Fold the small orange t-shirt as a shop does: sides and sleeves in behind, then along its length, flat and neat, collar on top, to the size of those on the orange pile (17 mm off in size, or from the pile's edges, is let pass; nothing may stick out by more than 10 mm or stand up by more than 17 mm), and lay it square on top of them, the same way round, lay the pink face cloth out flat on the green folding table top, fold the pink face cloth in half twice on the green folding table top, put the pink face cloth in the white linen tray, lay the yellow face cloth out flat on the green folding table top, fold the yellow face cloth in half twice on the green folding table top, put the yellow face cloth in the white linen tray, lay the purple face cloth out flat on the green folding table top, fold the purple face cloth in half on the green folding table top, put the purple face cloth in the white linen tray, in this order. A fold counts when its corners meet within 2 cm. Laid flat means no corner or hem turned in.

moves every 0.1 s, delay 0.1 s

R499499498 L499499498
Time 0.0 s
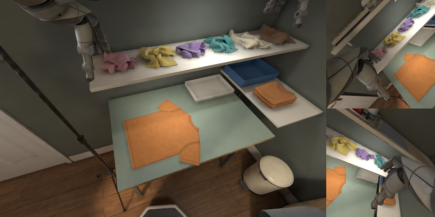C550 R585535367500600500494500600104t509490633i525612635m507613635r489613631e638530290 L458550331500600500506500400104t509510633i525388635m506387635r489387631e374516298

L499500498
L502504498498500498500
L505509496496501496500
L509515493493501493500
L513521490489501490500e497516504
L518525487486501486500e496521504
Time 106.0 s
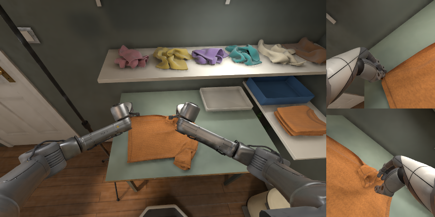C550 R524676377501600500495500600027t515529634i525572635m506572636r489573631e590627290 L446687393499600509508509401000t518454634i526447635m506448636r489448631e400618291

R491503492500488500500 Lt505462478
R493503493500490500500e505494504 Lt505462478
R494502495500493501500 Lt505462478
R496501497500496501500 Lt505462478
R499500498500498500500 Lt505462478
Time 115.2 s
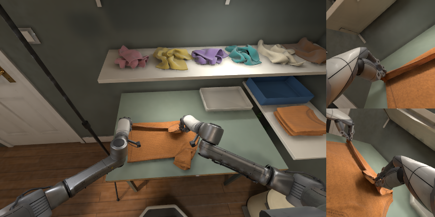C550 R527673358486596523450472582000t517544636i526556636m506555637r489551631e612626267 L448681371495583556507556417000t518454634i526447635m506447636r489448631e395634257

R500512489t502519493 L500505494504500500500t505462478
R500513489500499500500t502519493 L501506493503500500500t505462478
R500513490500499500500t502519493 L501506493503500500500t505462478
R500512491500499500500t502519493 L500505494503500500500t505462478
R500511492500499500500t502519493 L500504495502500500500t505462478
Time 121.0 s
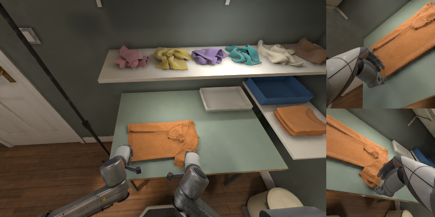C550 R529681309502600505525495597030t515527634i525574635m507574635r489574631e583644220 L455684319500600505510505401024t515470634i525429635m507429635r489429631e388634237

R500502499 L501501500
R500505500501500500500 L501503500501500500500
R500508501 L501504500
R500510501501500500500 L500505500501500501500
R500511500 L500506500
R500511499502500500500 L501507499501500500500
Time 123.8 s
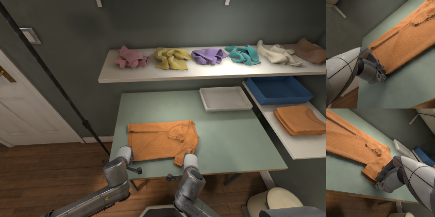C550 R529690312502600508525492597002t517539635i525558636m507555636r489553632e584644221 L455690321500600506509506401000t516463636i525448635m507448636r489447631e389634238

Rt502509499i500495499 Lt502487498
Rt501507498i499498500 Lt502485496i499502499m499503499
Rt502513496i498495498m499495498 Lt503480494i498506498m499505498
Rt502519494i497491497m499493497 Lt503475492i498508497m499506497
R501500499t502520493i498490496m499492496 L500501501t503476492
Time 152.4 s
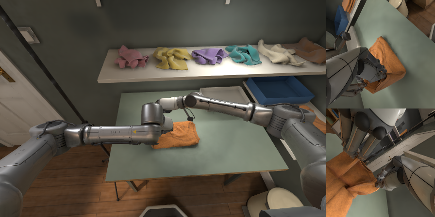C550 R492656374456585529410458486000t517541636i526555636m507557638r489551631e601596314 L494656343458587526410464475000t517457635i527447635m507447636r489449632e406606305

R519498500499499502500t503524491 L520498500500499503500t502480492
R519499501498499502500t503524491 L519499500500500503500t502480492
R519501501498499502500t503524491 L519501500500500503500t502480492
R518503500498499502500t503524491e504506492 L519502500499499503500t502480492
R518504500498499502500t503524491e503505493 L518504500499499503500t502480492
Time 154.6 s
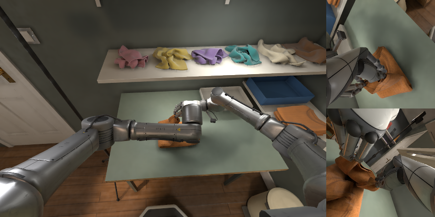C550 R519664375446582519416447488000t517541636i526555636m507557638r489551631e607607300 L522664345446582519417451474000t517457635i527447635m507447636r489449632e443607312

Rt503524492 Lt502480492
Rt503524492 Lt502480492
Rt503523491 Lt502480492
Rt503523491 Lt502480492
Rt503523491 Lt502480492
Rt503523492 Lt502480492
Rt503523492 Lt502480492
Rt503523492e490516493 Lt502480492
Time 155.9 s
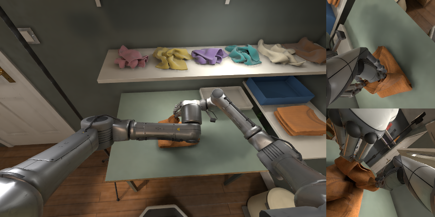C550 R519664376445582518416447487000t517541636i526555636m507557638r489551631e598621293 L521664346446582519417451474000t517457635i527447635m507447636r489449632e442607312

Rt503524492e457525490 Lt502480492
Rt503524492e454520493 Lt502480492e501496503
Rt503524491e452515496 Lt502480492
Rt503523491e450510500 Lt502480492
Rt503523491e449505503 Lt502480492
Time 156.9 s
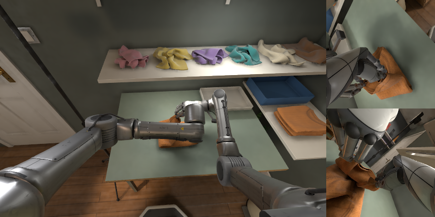C550 R522666376444581517417445488000t517541636i526555636m507556638r489551631e563635288 L524666346444581517418449475000t517457635i527447635m507447636r489449632e446606313

R515507501497499503500t503524491e523492510 L514508500497499503500t502480492
R513508501497500503500t503524491e519491511 L513508501498500503500t502480492
R513508501497500503500t503524491 L513508500498500502500t502480492e522489502
R513509500498499502500t503524491 L513508500498500502500t502480492e522483505
R512509500498499502500t503524491 L512509500498500502500t502480492e523483505
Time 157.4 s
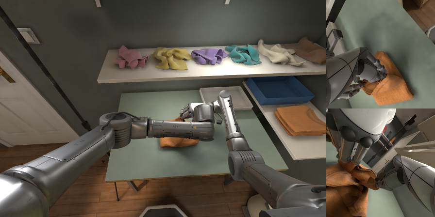C550 R530671377439579512421440491000t517541636i526555636m507556638r489551631e573631291 L532671346439578512421443477000t517457635i527447635m507447636r489449632e458603312

R513509500497500502500t503524491 L512509500497499502500t502480492e525485502
R512509500497500503500t503524491 L512509500497499502500t502480492e527486499
R512511500497499502500t503524491 L513509500497500502500t502480492e528488495
R511511501497499502500t503524491 L512510501497500501500t502480492e530491493
R510511501497500502500t503524491 L511510501498500501500t502480492e529495489
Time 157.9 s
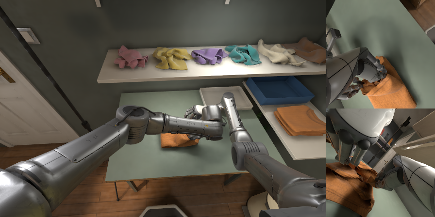C550 R536676377436576507424436493000t517541636i526555636m507556638r489551631e576626298 L538677346435576507425438479000t517456635i527447635m507447636r489449632e472595312

R509509500498500501500t503524491 L509509500498500501500t502480492e529499486
R507506498498500500500t503524491 L507506499499500501500t502480492e525498487
R504504497499500500500t503524491 L503502499t502480492e515500492
R502501497499500500500t503524491e499469528 L501500499500500500500t502480492e508500495
Rt503524491e500478519 Lt502480492
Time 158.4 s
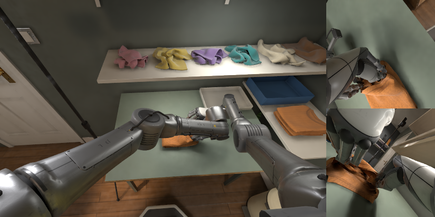C550 R540683378433574504426433495000t517541636i526555636m507557638r489551631e577615310 L543681347433574504427435481000t517456635i527447635m507447636r489449632e484594307

Rt503524491 Lt502480492
R499497495t503524491 Lt502480492
Rt503524491 Lt502480492
Rt503524491 Lt502480492
Rt503524491 Lt502480492
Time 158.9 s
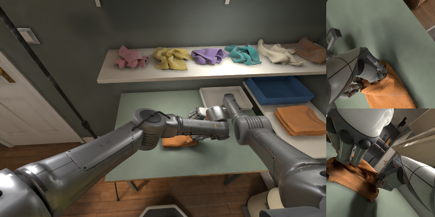C550 R541683378433574504426433496000t517541636i526555636m507556638r489551631e577609315 L543681347433574504427435481000t517456635i527447635m507447636r489449632e485593307

Rt503524491 L497498498t502480492
R498496496t503524491 Lt502480492
Rt503524491 Lt502480492
Rt503524491 Lt502480492
Rt503524491 Lt502480492
Rt503524491 Lt502480493
Rt502519493i497491496m499492495r500503501e502512490 L499497498500500499500t502485494i496508497m499504497r500497500
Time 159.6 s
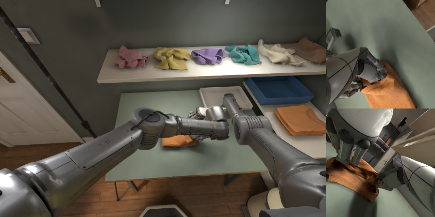C550 R541683378433574503426433496000t517541636i526555636m507556638r489551631e577609315 L543681347433574504427435481000t517456635i527447635m507447636r489449632e484593307

R499495496501500498500t500506497i499503500m500503497r500510501 L499496498501500497500t500497498i498497500m499494499r500492500
R500494495501500497500t499494499i500511500m500511498r500516500 L499495499501500496500t498509499i499488500m500486500r500488500
R500493496500501497500t499491499i500516500m500514499 L499494498500501496500t498512500i500484500m500486500r500484501e492496507
R500494497500501497500t498489500i499512499m499510499r500509500 L499495499500501496500t498512500i499485499m500489500r500489500e493493508
R500496498t499494500i499505499m499504499 L499495499500500496500t499506500i500492499e494493507
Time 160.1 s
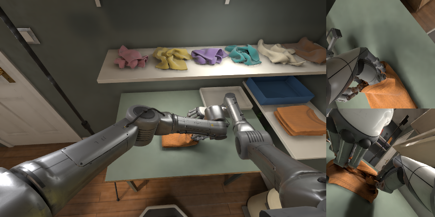C550 R542681377436577504423436496013t516537634i525565636m507566636r489566631e579619305 L543680347437577505423439481011t516463634i525437636m507435636r489436632e480592310

R500497498501500499500t500498500 Lt500501500i500499500m500498500e496496503
Ri500499500m500499500 L499498499500500499500
R499498498500500499500
hold
hold
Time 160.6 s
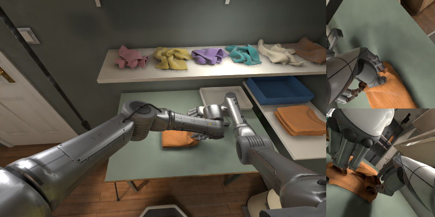C550 R542680377438578504422438495023t515531634i524570635m506570635r489570631e580621302 L544679347440580505421442481022t515468634i525431636m507430635r489430632e477590313

hold
hold
hold
R499498499
hold
hold
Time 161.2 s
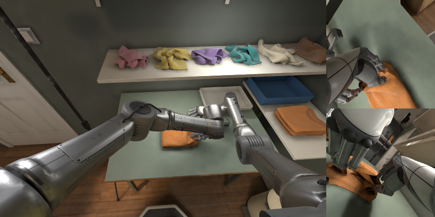C550 R542680377438578504421438495022t515531634i524569635m506570635r489570631e579621302 L544679347440580505421441481021t515468634i525431636m507430635r489430632e477591313

R503496498501501498500 L501496498500500496500
R506493498501501496500 L503492498501500492500
R509490498502501494500 L503489498502500489500
R510488498503501493500 L503487497502500487500
R510488498503501492500 L501486497501499487500
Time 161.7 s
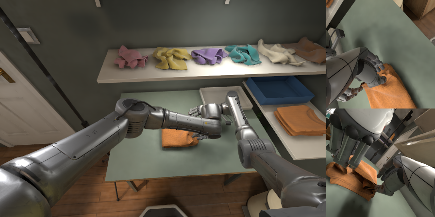C550 R545678378443582506418443495022t515531634i524569635m506569635r489570631e581624298 L545676347448585507415450481021t515468634i525431636m507430635r489430632e470590316

R509489498503501492500 L499486497501498487500
R508490497503501492500 L497488496502497487500
R507490497503501492500 L496489495502496488500
R506490497503501492500 L496488495501495488500e473507501
R506492496503501492500 L495489494501493488500e473510498
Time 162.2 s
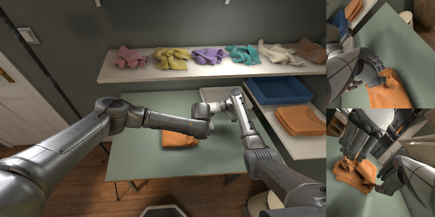C550 R551673377456589512410457494022t515531634i524569635m506569635r489570631e586628291 L546670345470595509407473475021t515468634i525431636m507430635r489430632e454593319

R505492495503502492500 L493489494501492488500
R504492495503502493500 L492490493501491489500
R502494496502501494500 L492493494500492491500
R501496497501500496500 L494495496500495494500
hold
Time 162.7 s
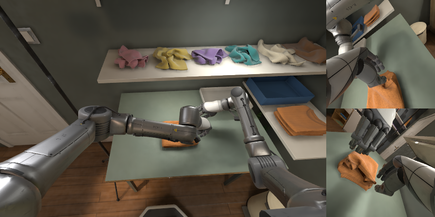C550 R555670376469593517405469495022t515531634i524569635m506569635r489570631e589630286 L545665343488599507408492463021t515468634i525431636m507430635r489430632e440601316

hold
R499499499 L499500499500499500500
hold
hold
L493498497500497499500
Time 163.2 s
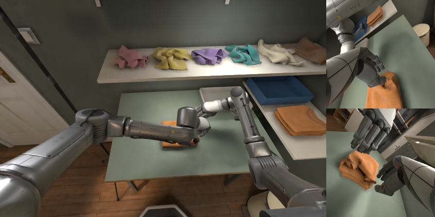C550 R555670376471594518404471495022t515531634i524569635m506569635r489570631e589630285 L544664342491599507409495459021t515468634i525431636m507430635r489430632e438602315

L486497496499494498500
L479495496499490497500
L475494496499487497500
L474496495499487497500
L473496495499487497500e477509489
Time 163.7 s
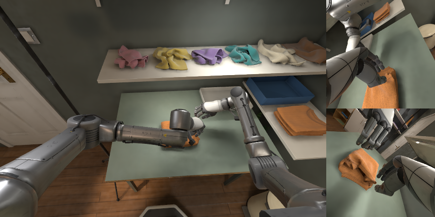C550 R555670376471594518404471495022t515531634i524569635m506569635r489570631e589630285 L536662341495600504415498447021t515468634i525431636m507430635r489430632e429607312

L473496495499487498500
L473496495499487498500
L473497495499487498500
L473497495499487499500
L473498494499487499500
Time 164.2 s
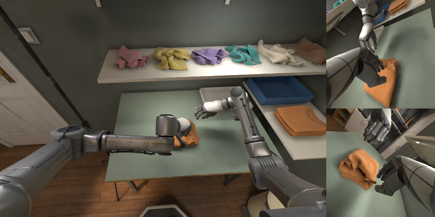C550 R555670376471594518404471495022t515531634i524569635m506569635r489570631e589630285 L522661339500600502431501427021t515468634i525431636m507430635r489430632e417613304

L474499495500487499500
L474499496500487500500e485506488
L474499495500487500500
L473500495500487500500
L473500495500487501500
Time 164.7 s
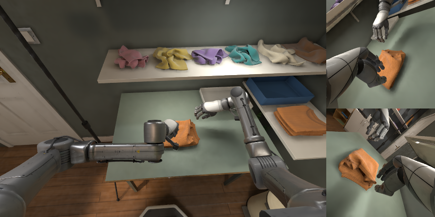C550 R555670376471594518404471495022t515531634i524569635m506569635r489570631e589630285 L507660337501600501452501413021t515468634i525431636m507430635r489430632e408618295

L473500495500487501500
L473500495500487500500e487504488
L473500496500487500500
L473500496500487501500
L473501496499487501500
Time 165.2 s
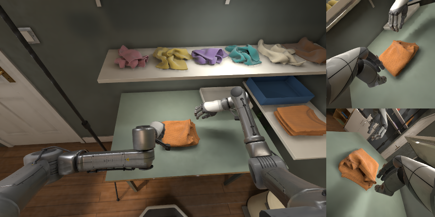C550 R555669376471594518404471495022t515531634i524569635m506569635r489570631e590630286 L493660335501600501475502403021t515468634i525431636m507430635r489430632e400621287

L473501496500487500500
L474501496500486500500
L474501496500486501500e492502488
L476501496500488501500e492500490
L479501497500490501500e493502490
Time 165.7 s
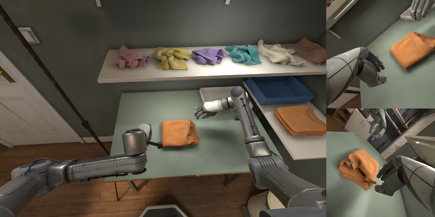C550 R555669376471594518404471495022t515531634i524569635m506569635r489570631e590630286 L478661333501600501501501400021t515468634i525431636m507430635r489430632e395624278

L483501498500491500500e495502493
L488501498500493500500
L493500498
hold
hold
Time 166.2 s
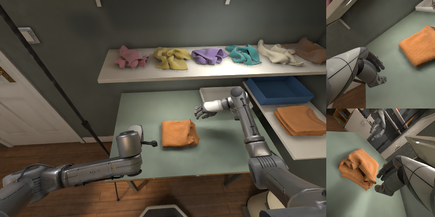C550 R555669376471594518404471495022t515531634i524569635m506569635r489570631e590630286 L470661332501600501515501401021t515468634i525431636m507430635r489430632e392625274

hold
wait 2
L501500500
hold
hold
L500499499
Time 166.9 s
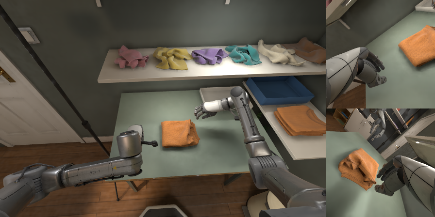C550 R555670376471594518404471495022t515531634i524569635m506569635r489570631e590630286 L470662332501600501515501401021t515468634i525431636m507430635r489430632e392625274

hold
Li500499500
Lt501492500i501486501m500495502r500499500
Lt506469495i503460498m500469505r499484503
Lt511446482i503436485m499435496r497462502
Lt512442471i502438473m498424480r494435487
Lt510457471i501460475m498445475r493433471
